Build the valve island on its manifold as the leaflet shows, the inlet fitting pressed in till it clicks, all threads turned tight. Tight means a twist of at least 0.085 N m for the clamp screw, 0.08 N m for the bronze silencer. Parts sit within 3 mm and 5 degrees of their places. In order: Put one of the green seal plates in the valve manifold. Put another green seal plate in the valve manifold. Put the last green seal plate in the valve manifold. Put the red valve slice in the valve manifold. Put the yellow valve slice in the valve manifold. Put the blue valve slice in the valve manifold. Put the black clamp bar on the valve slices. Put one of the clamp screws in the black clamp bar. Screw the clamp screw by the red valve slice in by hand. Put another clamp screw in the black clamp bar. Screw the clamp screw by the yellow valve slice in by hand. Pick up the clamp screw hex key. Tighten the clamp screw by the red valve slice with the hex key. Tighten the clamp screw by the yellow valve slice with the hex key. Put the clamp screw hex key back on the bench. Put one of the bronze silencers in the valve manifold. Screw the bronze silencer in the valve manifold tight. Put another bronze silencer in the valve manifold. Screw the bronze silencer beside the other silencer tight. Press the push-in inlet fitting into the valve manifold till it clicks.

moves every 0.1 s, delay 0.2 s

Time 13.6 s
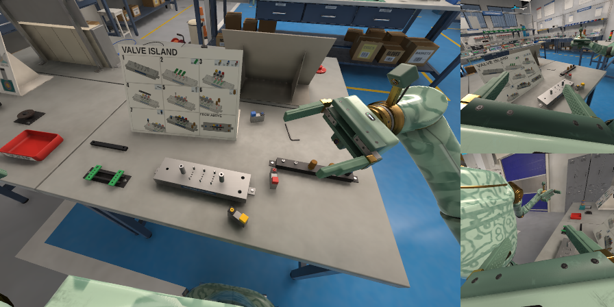C551 R528554299404508474473488595110e610581254 L404549297580507559554534423110e384586209

hold
R500497499 L500497499
R500490499e501489499 L500491499e499493500
R500482498501500500500e501478497 L500483498501500500500e499486500
R500475498e500471497 L500476498e498480500
R500472498e500470498 L500472498e495478501
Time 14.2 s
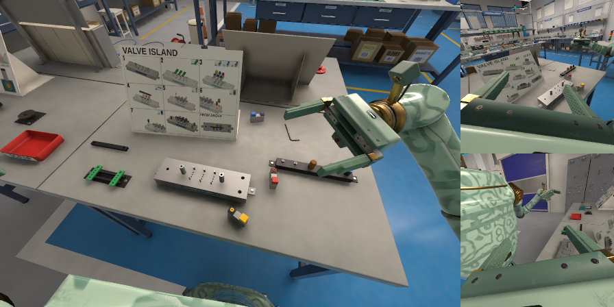C551 R528553300404508474473487595110e611580255 L404548298580507559554534423110e384586211

R500475500e499473498 L500474500e495478501
R500477501e498474498 L500477500e496479500
R500479500e498476497 L500479500e497480499
R500478499e498475497 L500479500e497479499
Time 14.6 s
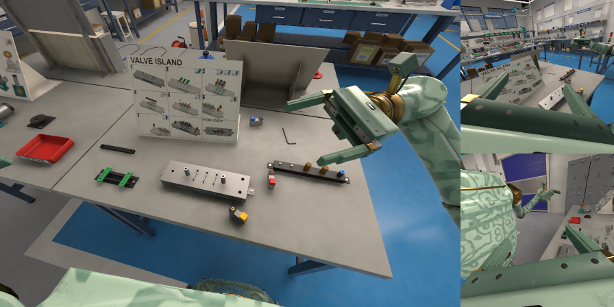C551 R529552304404508474473487595110e611577259 L405547302580507559554535423110e383586215

R500479500e498475497 L500479500e497479499
R500480500e498475497 L500480500e498479499
R500482500e498476497 L500482501e498479498
R500487500499500500500e498479496 L500486501499500500500e499481497
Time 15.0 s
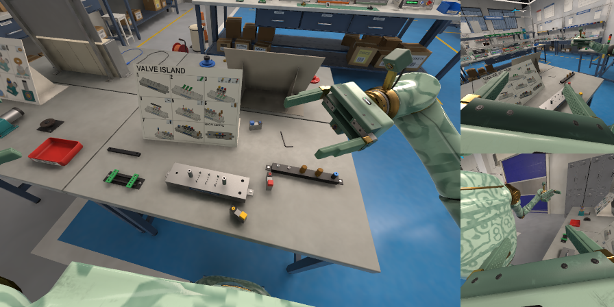C551 R529552307404508474473487595110e611576262 L405547306580507559554534423110e382587219

R500494501e499487497 Le500489498
hold
hold
hold
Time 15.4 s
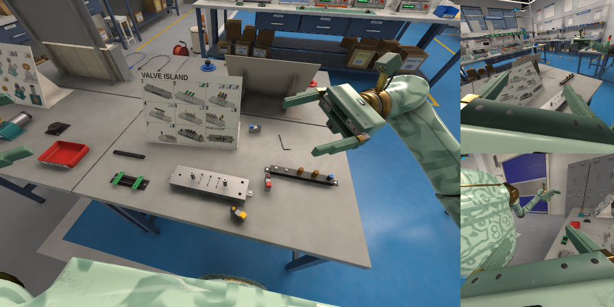C551 R530555310404507473473488595110e611576263 L406550308580507559554534423110e383587220

hold
hold
L501498501501500500500
L503495504503501498500
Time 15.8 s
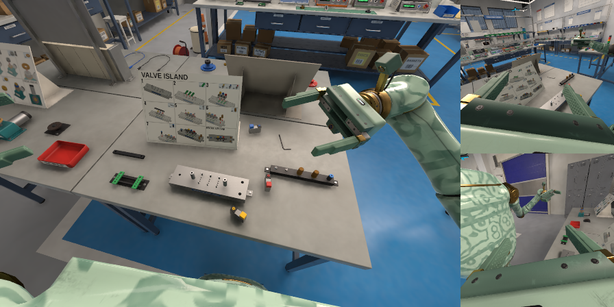C551 R530555310404508474473488595110e611576262 L406550308580507559554534423110e382587220

L505491508505502496500e498501508
L507486513508503493500e497500512
L509480518510504490500e496501517
L511475522512504487500e497503522
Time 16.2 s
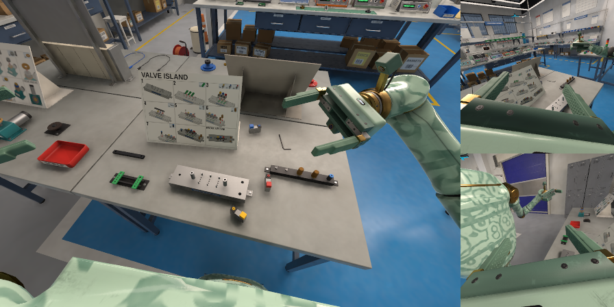C551 R530555310404508474473488595110e611576263 L408545313583496556554537424110e382588223

L511471526512503485500e497503526
L510468530512502483500e497501529
L508466535511500480500e497499532
L506466541508499478500e497497535
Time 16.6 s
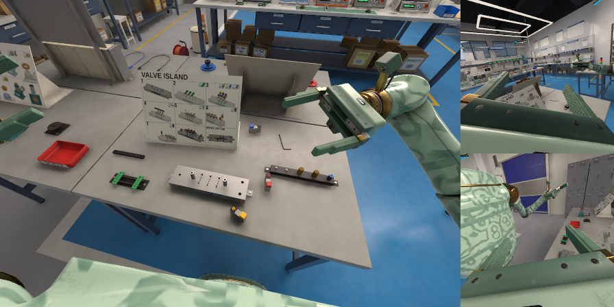C551 R530555310404508474473488595110e611576262 L412535322582473550557537427110e380588234

L504470547504497478500e496495536
L503475553500494479500e496491536
L502482559495492480500e496488536
L502490564489490482500e496484535
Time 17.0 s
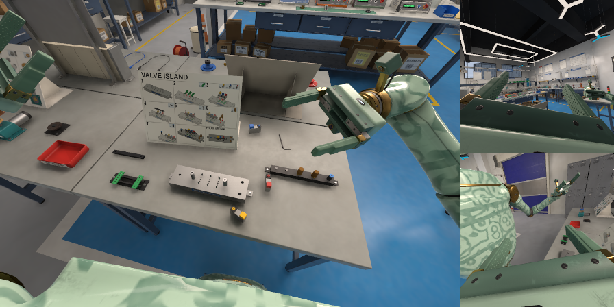C551 R529555310404508474473488595110e611576262 L414522341568446550568522431110e378585249

L501501569483487486500e495480533
L500514570478485491500e494476530
L497527566474484495500e494474526
L494536560470484499500
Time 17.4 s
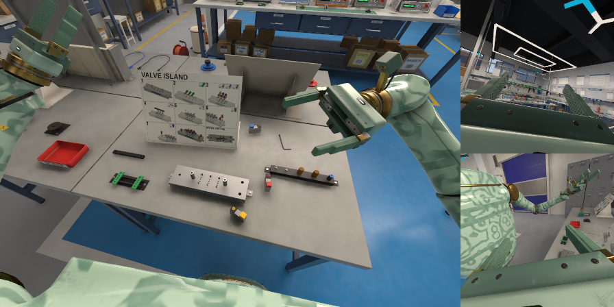C551 R529555310404508474473488595110e611576262 L415521369547447570581494441110e376577264

L490542549468484504500e492469519
L484547538467484507500e491467514
L479553525466485509500e491467510
L472555513466486511500e491469506
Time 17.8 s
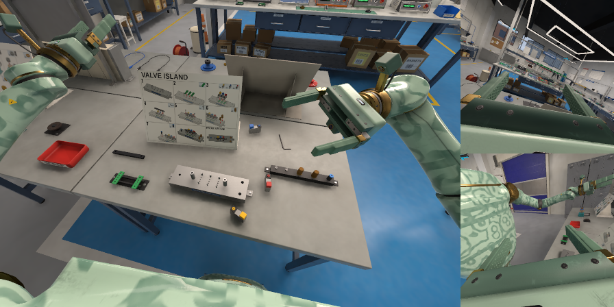C551 R530555310404508474473488595110e611576262 L411538391529484594592477468110e374565273

L468556501465487512500e492471504
L466552490467490511500e492473500
L465547482470491510500e493476498
L466541476472493509500e494481496
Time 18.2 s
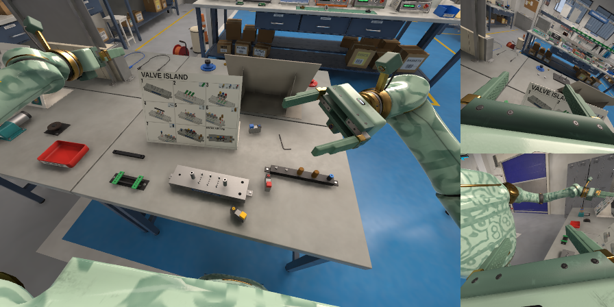C551 R530555310404507474473488595110e611576262 L399561393510533594598483495110e370553274

L470534474475494508500e495484495
L474527474479496506500e496487496
L479521477482497504500e497490496
L484515481486498503500
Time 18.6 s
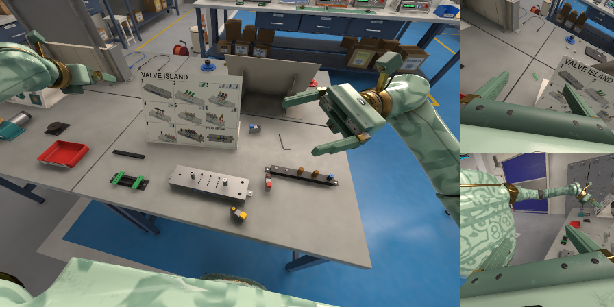C551 R530555310404508474473488595110e611576262 L386576384497564577600495508110e368546272

L489510486490498502500
L494505492495499501500
L498501497
hold
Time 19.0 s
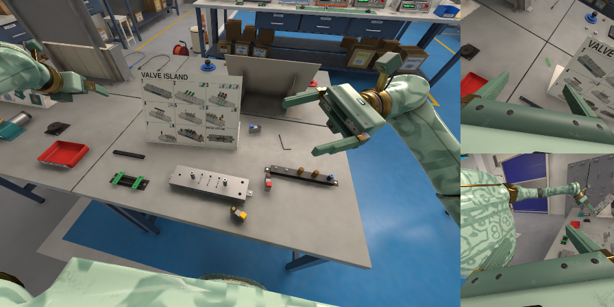C551 R530555310404508474473488595110e611576262 L381581378493574567599500511110e367544271

hold
hold
hold
L500499499
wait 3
R500499500
R500497501501501501500
R499494503502502504500e502499499
R498490505502504506500e503498498
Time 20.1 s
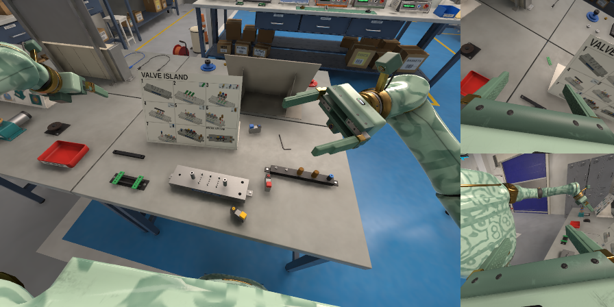C551 R530555310404507474473488595110e611576262 L381581377493574567599500511110e367544271

R498485508502506507500e504497498
R498480510503508509500e505496497
R499477513503510512500e506495497
R501474516503512513500e507495496
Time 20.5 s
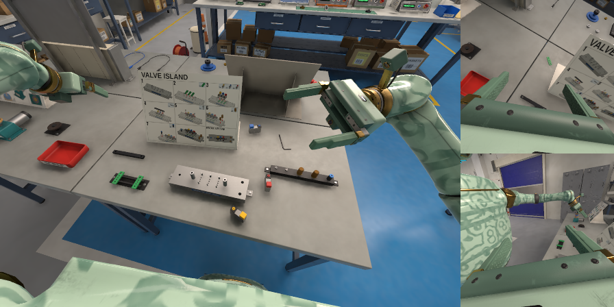C551 R529549313402498482482482597110e612575262 L381581377493574567599500511110e367544271

R503472520502514514500e507494496
R506469524501516515500e508493495
R510469528499519515500e508493494
R514471532496521515500e509493493
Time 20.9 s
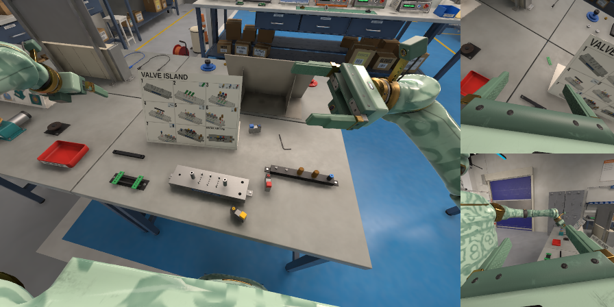C551 R529539320402482498502477597110e615572260 L381581377493574567599500511110e367544271

R519474536493523515500e510492492
R524480539491525513500e510492492
R529488542488527511500e510492491
R533498542485528508500e510491491
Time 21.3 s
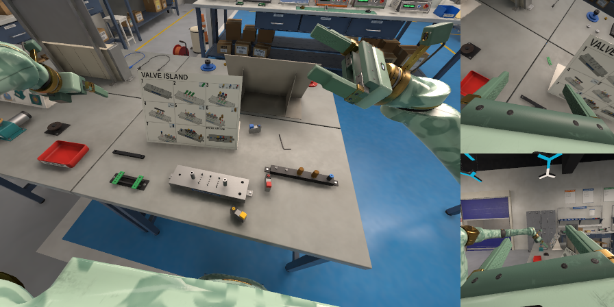C551 R537526336413462533540489591110e619568258 L381581377493574567599500511110e367544271

R536509541482528505500e509491490
R538521538479527503500
R539531533476526500500e509490490
R538541525474524497500e509489491
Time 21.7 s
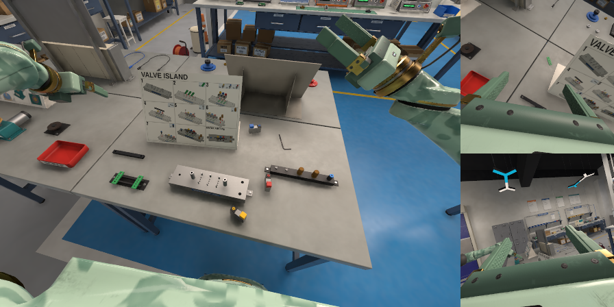C551 R550528352434467567568510572110e623564254 L381581377493574567599500511110e367544271

R536550516472521493500e509489491
R535555506471519491500e508490491
R533557496470517490500e508490490
R530557487470513489500e507490491
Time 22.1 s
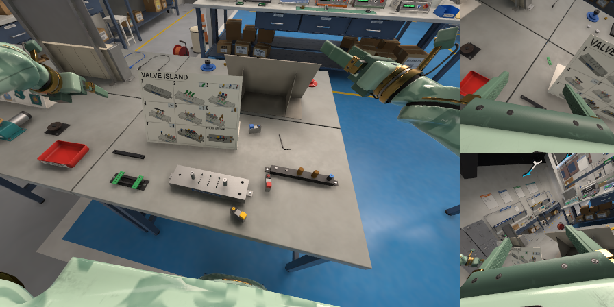C551 R565546361460500591588527539110e626560250 L381581377493574567599500511110e367544271

R527556480471510487500e506491492
R524552474472507487500e505491493
R521545470474504487500e505492493
R519539467476502488500e504493494
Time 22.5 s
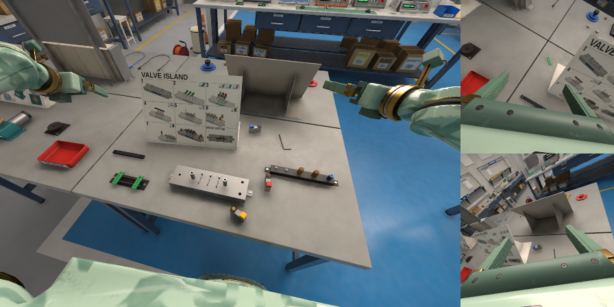C551 R578570354479543588597522512110e629557246 L381581377493574567599500511110e367544271

R515533468478501489500e504493495
R513526470481500491500e502494497
R511520473484499492500e502496497
R509515477486498493500e502497497
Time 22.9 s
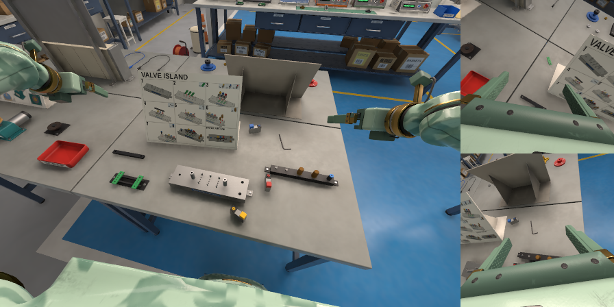C551 R586587340492573567600507504110e631554243 L381581377493574567599500511110e367544271

R507510483490498495500e501498498
R505506489493499497500
R502503494
hold
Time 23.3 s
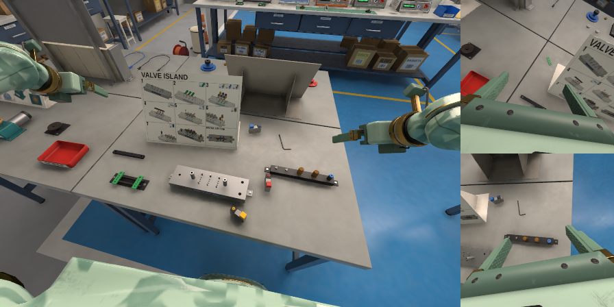C551 R589591332496583556600501506110e631553242 L381581377493574567599500511110e367544271

hold
hold
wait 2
B496503494
B488508483
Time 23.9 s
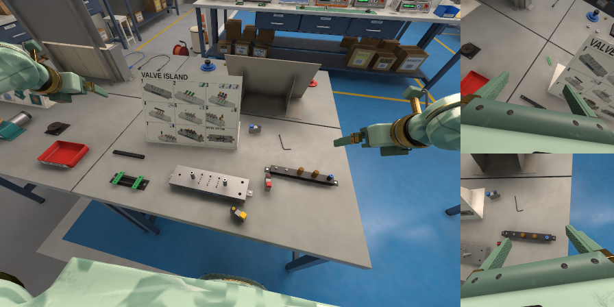C551 R589592331497584554600500505110e631553242 L381581377493574567599500511110e367544271

B478514470
L499498497 B470519459
B465524450
B461528444
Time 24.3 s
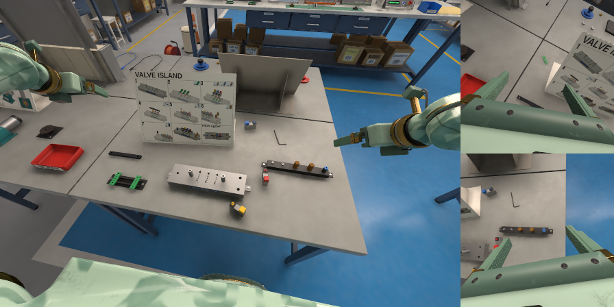C551 R589592331497584554600500506110e631553242 L380581377493574567599500511110e367544271

B459529443
B459528443
B463526447
B468522454
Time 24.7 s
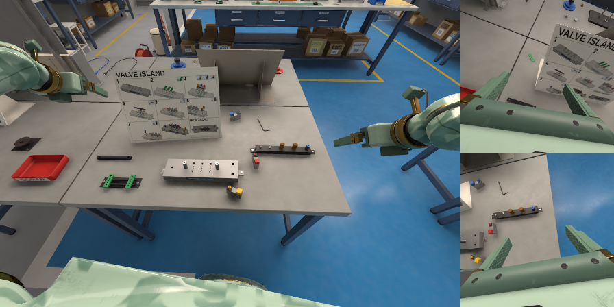C551 R589592332497584555600500505110e633553247 L381581378493574567599500511110e368544271

B475516465
B483511477
hold
hold
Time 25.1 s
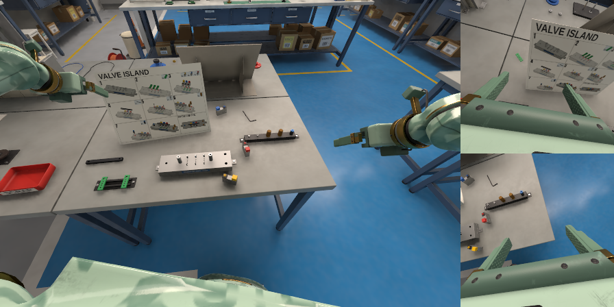C551 R589592332497584555600500505110e632553242 L381581378493574567599500511110e367544272

hold
hold
hold
L503509489500500500460
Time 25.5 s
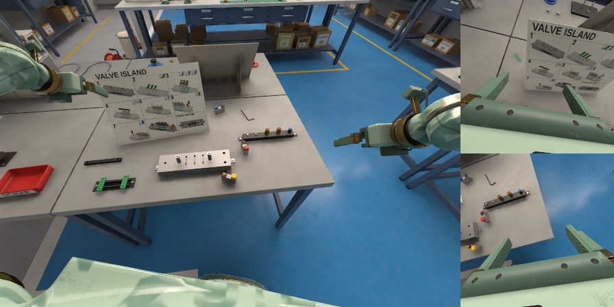C551 R589592331497584554600500505110e631553242 L381581377493574567599500511110e367544271

L508520478499500500460
L513530466499500500460
L515534460498500500465
L516538456
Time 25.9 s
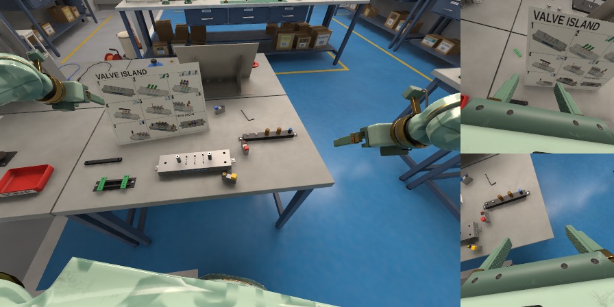C551 R589592331497584554600500505110e631553242 L384588369493575566599500511063e365542265

L516540455498500499500
L516541455498499499500
L516540456497499499500
L516540455
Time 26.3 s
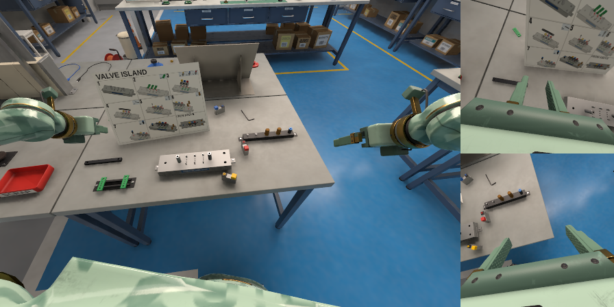C551 R589592332497584554600500505110e631553242 L390605351492576564599500512036e362537257

L516540456498500500500
L515539460498500500500
L513537466
L508532479499500500500
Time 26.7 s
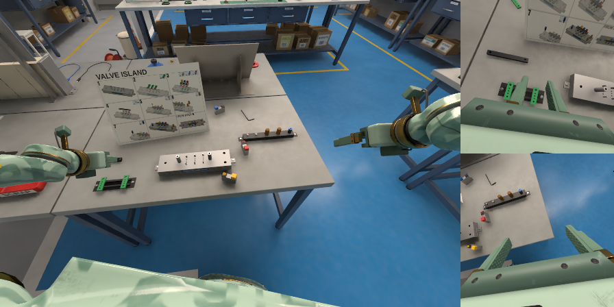C551 R589592332497584554600500505110e631553242 L397622334492578562599500512036e362538255

L503524491
L500514497
hold
hold
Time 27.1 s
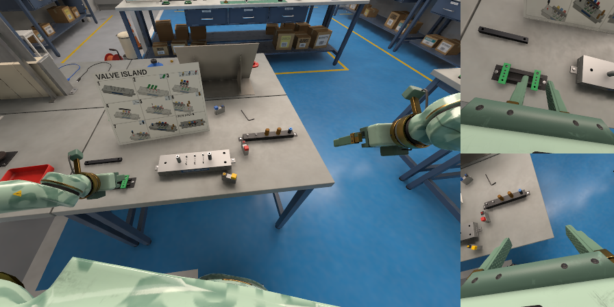C551 R589592331497584554600500505110e631553242 L399632328492579561599500512036e362542257

L500499500
hold
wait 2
L500500500
hold
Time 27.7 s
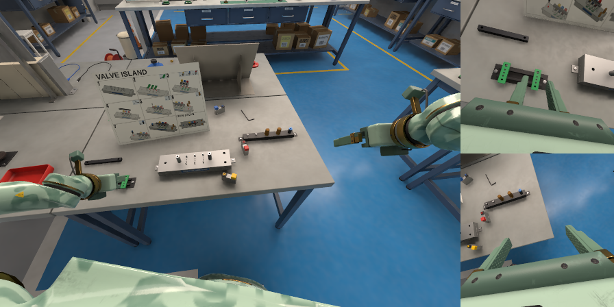C551 R589592331497584554600500505110e631553242 L399632328492579561599500512036e362542257

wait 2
L500508500500501500500
L500517501
L500522501
L500520500
L501516499
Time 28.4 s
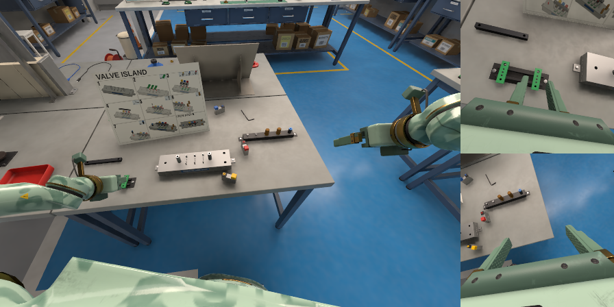C551 R589592331497584554600500505110e631553242 L399637328493579561599500511036e363547258

L500512499500501500500
L500506500
hold
hold
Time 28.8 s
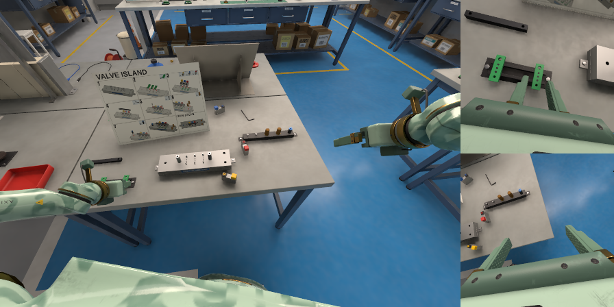C551 R589592331497584554600500505110e631553242 L399643328494579561599500511036e364550259

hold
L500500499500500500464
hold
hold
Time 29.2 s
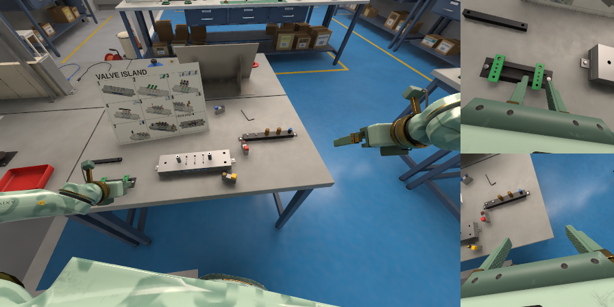C551 R589592332497584554600500505110e631553242 L399643328494579561599500511022e364550259

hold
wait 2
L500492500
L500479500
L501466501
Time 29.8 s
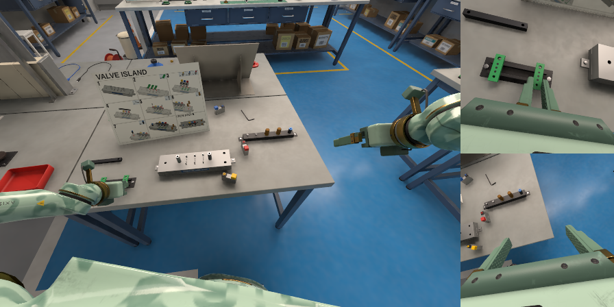C551 R589592331497584554600500505110e631553242 L399642328494579561599500511017e364549259

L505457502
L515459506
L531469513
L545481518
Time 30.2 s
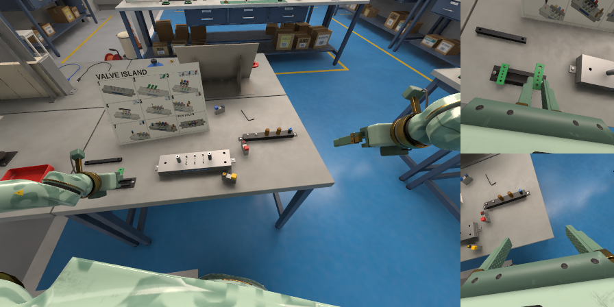C551 R589592332497584555600500505110e631553242 L401627329494579561599500511017e362541257

L554492521500499500500e514536533
L557498522e522542539
L557499523
L557500520
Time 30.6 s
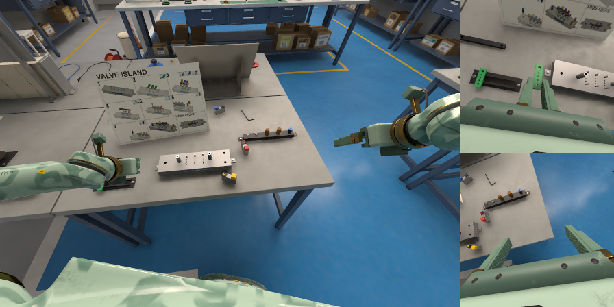C551 R589592331497584554600500505110e631553242 L422622337493579561599500511017e368554268

L557500521
L554503520
L549507518
L536513513
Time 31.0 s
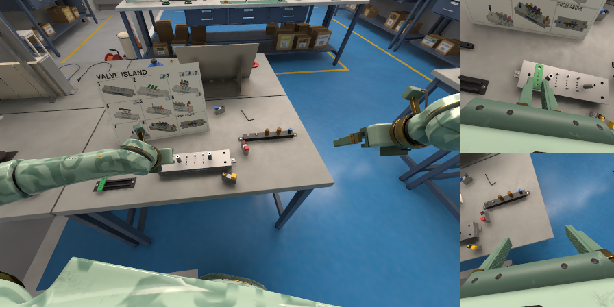C551 R589592332497584554600500505110e631553242 L448624347493579561599500511017e384570284

L517518506
L504517500
hold
hold
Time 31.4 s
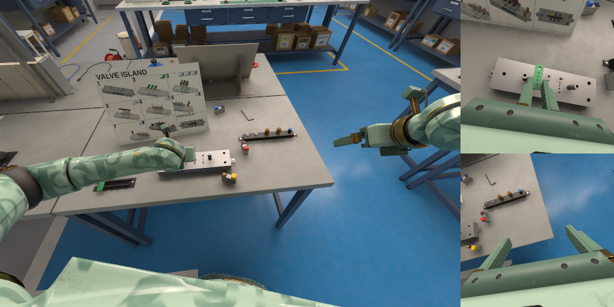C551 R589592332497584554600500505110e631553242 L455629349493579561599500512017e393577288

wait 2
L499500500
L499500500501500500500
L500499500505500500500
L501499499510500501500
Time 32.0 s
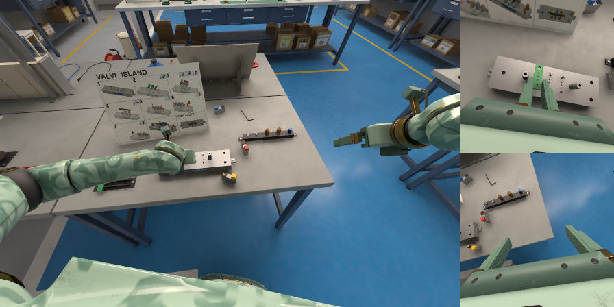C551 R589592332497584554600500505110e631553242 L454630350493579561599500512017e393577288

L500499499512500501500
L500498499510500501500
L500499499506500500500
hold
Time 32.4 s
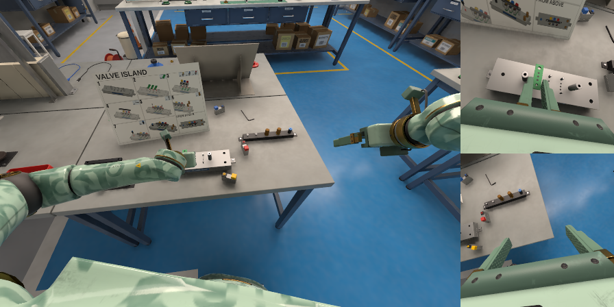C551 R589592332497584554600500505110e631553242 L455630349492570571599499512017e392579286

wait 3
L500499499
hold
hold
L500500499
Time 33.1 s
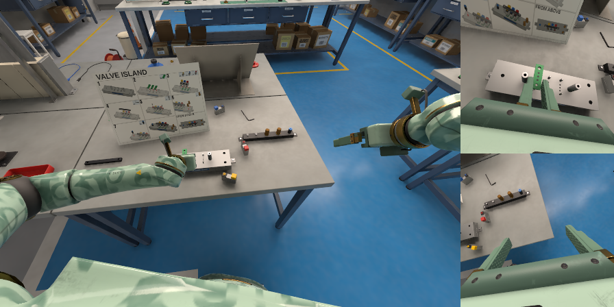C551 R589592332497584554600500505110e631553242 L455629349492568573599499512017e392579285

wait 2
L500504500499500500500
L500508500
L501511500499500500500
L501513499
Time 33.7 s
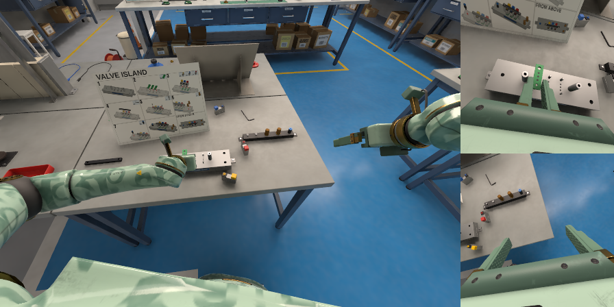C551 R589592332497584554600500505110e631553242 L455632349492569572599499512017e392580285

L500513499
L499511499
L500510500
L500509500
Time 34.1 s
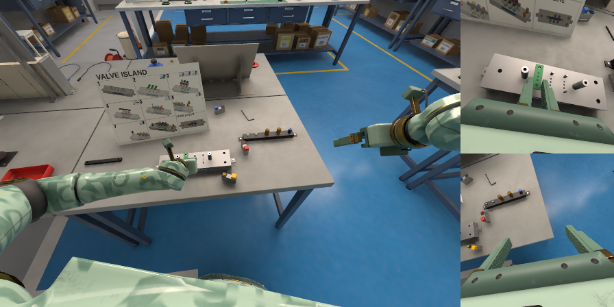C551 R589592332497584554600500505110e631553242 L455636349492569572599499512017e394582285

L500506500
hold
hold
L500501499499500500510
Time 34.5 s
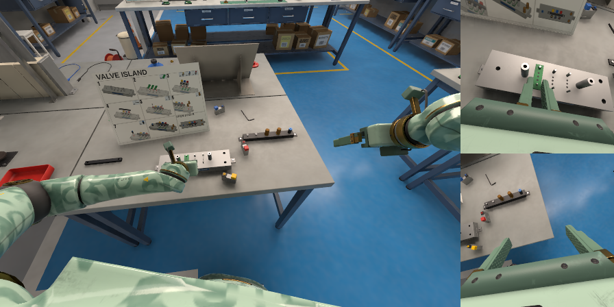C551 R589592332497584555600500505110e631553242 L455639349492569572599499512017e394582285

L500501499499500500507
hold
hold
hold
